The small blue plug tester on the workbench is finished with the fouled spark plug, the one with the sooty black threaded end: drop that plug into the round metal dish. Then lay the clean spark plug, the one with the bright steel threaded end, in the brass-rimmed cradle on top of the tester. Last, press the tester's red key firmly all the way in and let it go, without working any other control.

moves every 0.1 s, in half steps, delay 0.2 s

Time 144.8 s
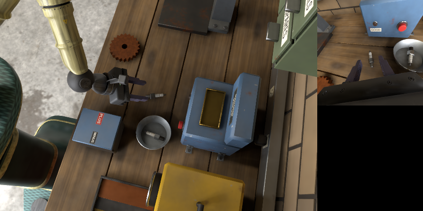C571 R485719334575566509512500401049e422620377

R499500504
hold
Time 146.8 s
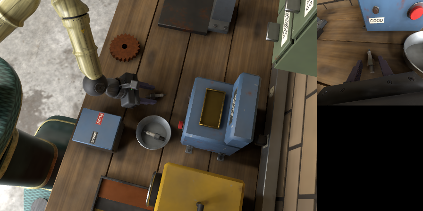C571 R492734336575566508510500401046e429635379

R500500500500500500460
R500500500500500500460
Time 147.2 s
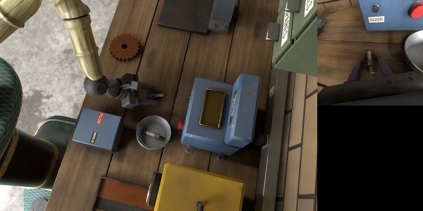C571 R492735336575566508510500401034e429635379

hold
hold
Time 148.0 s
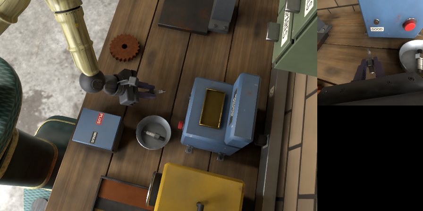C571 R492723336575566509512500401022e426627377

R549416473496480499500
R551416473495480497500
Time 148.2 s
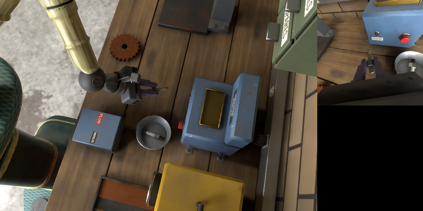C571 R495713334575565512517498402022e423619373

R555422472495478495500
R561430468493476495500
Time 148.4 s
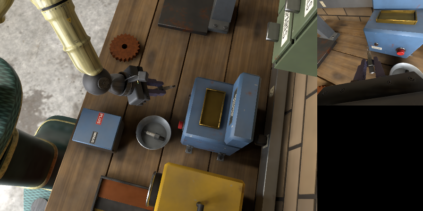C571 R501704331574565517525497403022e422611366

R570444462493472495500
R576456461493470495500
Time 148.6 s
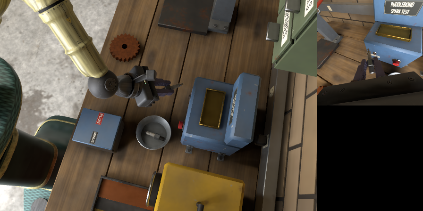C571 R507696328573564522533494406022e422608360

R579468460493468495500
R577478461494468493500
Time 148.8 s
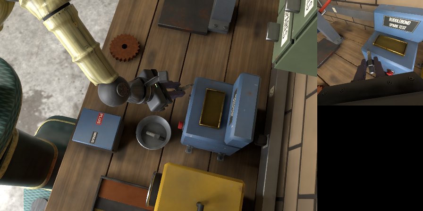C571 R515690323572564528543491410022e425608354

R568490465494472493500
R557498471496478493500
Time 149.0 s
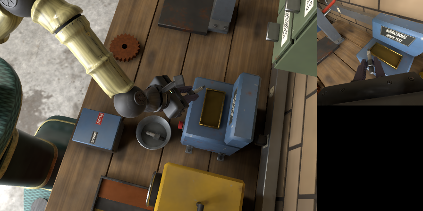C571 R524687319569564535554488416022e430611347

R541498481497484495500
R526498486497488497500
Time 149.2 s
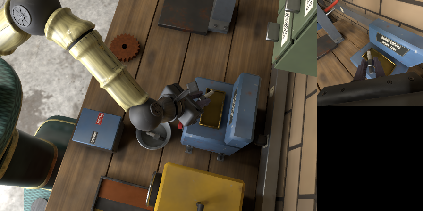C571 R531687315566563540561485422022e435617340

R511498494
hold
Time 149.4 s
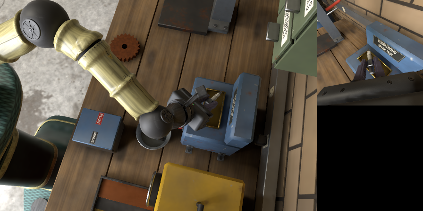C571 R535687314565562543565483426022e439622335

hold
hold
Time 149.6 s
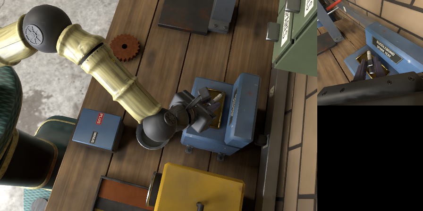C571 R536687313565562544566483427022e440624333

hold
R505520505
R510540510
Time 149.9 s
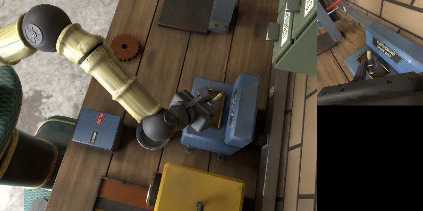C571 R536687313565562544566483427022e440624333

R510544510
R505532505500502500500
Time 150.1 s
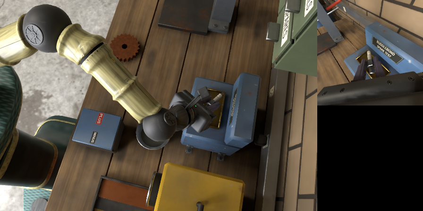C571 R536688313565562544566483427022e440624333

R500514500
R498504500500500500510
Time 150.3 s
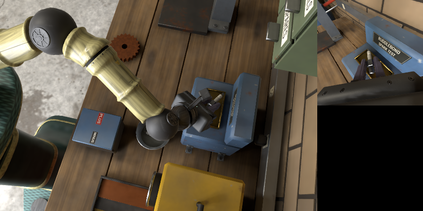C571 R538693315565562544566483427022e441627334

R500500500500500500507
hold
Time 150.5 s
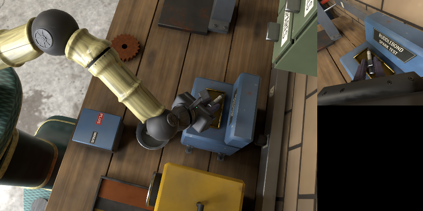C571 R538695315565562544566483427022e442628334

hold
hold
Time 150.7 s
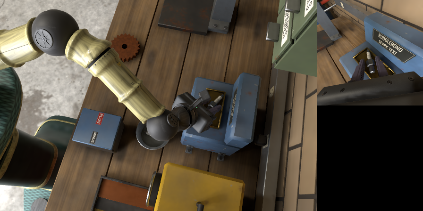C571 R538695314565562544566483427031e442628334

hold
R490480494
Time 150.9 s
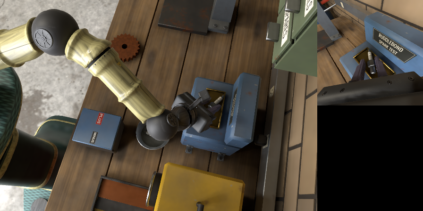C571 R538695315565562544566483427029e442628334

R479460490500502500497
R465456487502512502500
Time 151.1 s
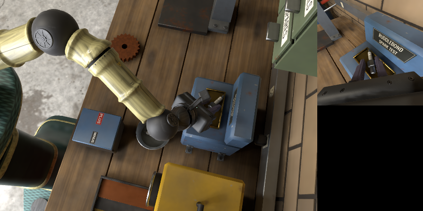C571 R538695315565562544566483427029e442628334

R453468490507522505496
R449488493507528505500
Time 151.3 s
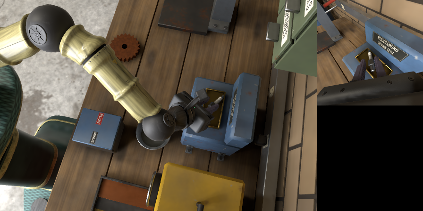C571 R535690313566562543564483425026e440625334

R450504496507532505496
R449512499509534504500
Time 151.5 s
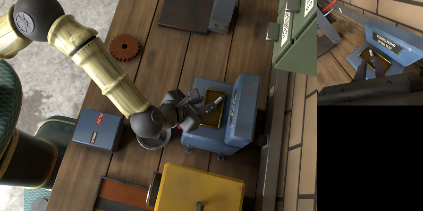C571 R529687312569562538557486419022e437619337

R449512499509534504495
R450512496509534504500
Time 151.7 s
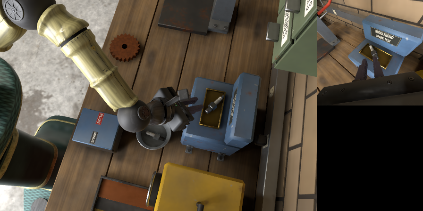C571 R524688312572562531547489412018e433614341

R452514496509534504497
R454522496507536505500
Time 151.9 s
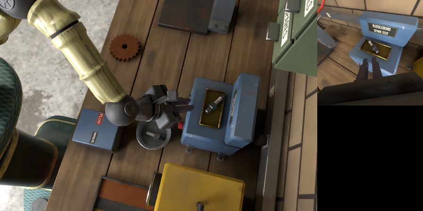C571 R518689312575562524535493407013e430611345

R458532495507536503500
R466548493506534501500
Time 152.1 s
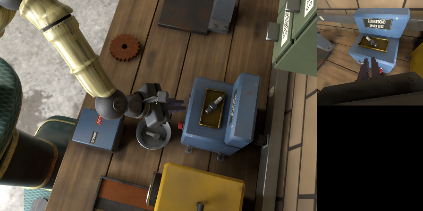C571 R513691311576563516523497403009e426608349

R473564489504534501491
R483578487502536502500
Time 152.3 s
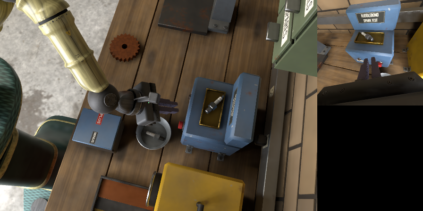C571 R508695311578563507509499400009e424607353

R489586488500534502500
R497582488500528500500
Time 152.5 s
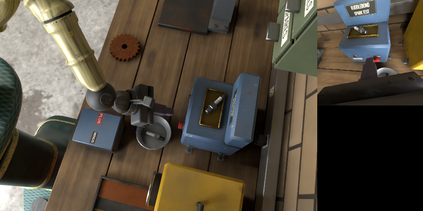C571 R506703309578563497496501400000e426611357

R507570486500522500500
R514548491500512500500
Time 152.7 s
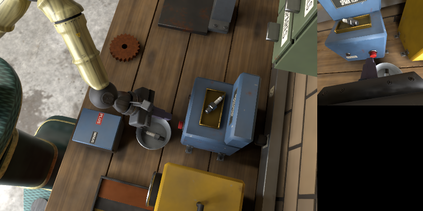C571 R505712308576564488484500401000e429618363

R515526495
R509510496
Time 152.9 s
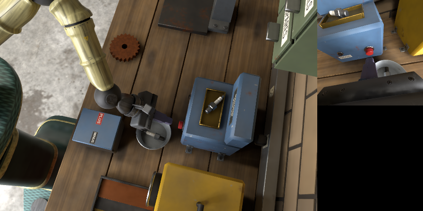C571 R506719307575564483477501403000e432626366

R504502499
hold
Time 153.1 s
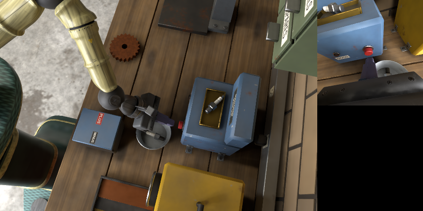C571 R507721306575563482476500403000e434630366

hold
hold
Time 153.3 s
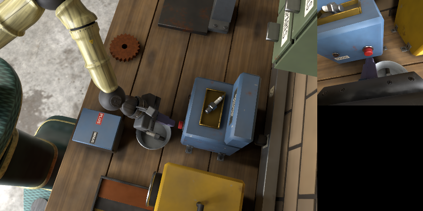C571 R508722306575563482476500403000e434630366

hold
hold
hold
R500498500
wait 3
R510500498
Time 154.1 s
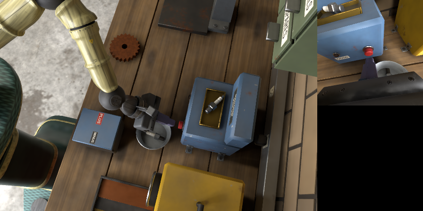C571 R508721306575563482477500403000e434630366

R520498496
R523500495
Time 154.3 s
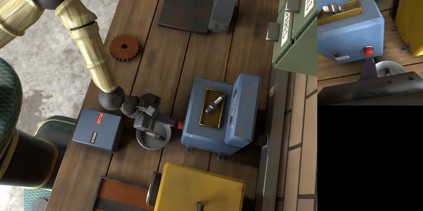C571 R508721306575563482477500403000e434630366

R521500493
R516500497
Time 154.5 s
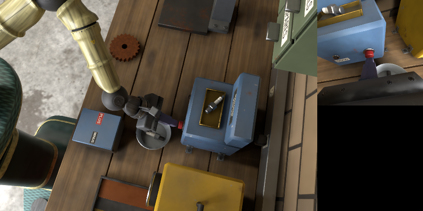C571 R510721306575563482477500403000e434630365

R516500497
hold
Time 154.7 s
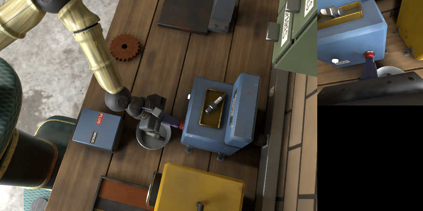C571 R512721305575564482477500403000e435631364

hold
hold
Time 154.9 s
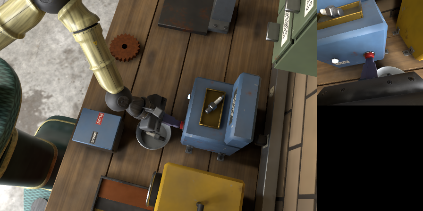C571 R512721305575564482477500403000e435631364

R496500501
R475496505500500498517
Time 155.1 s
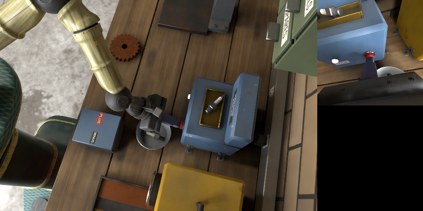C571 R512721305575564482477500403000e435631364

R450482513
R434464516500500500540e466456524
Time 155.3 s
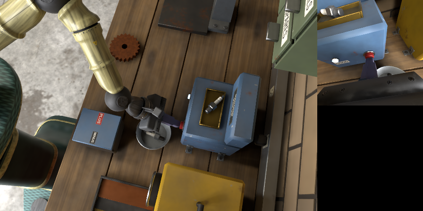C571 R511721305575564482477500403000e435631364

R438448515500500500540e456438516
R447440511500500500540e453432508
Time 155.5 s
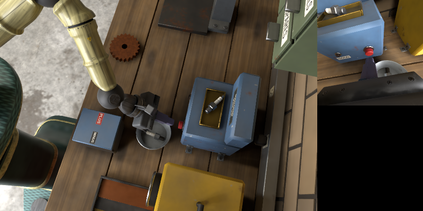C571 R505719307575563482477500403000e433629367

R457444509500500500540e456438503
R465452508500500500529
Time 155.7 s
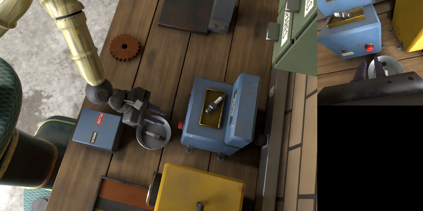C571 R499713309575563482477500403034e428622369

R477466505
R486480503
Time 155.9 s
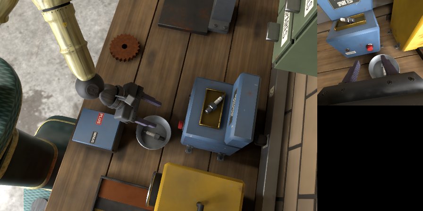C571 R494707310575563482477500403069e423615369

R494490501
R498496500
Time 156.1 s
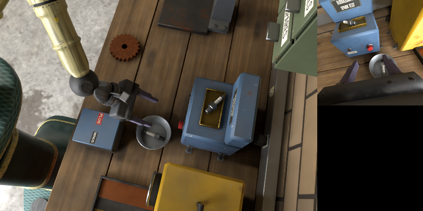C571 R492703310575563482477500403070e420611369

hold
hold
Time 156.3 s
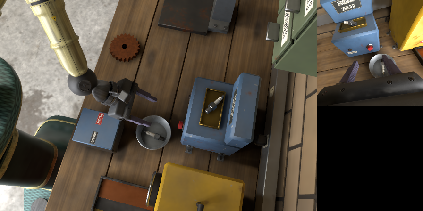C571 R491703310575563482477500403070e419610369

hold
hold
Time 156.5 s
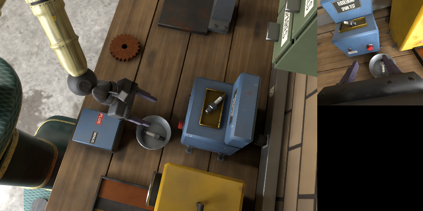C571 R491703310575563482477500403070e419610369

hold
hold
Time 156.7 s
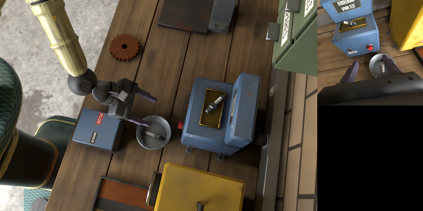C571 R491703310575563482477500403070e419610369

hold
hold
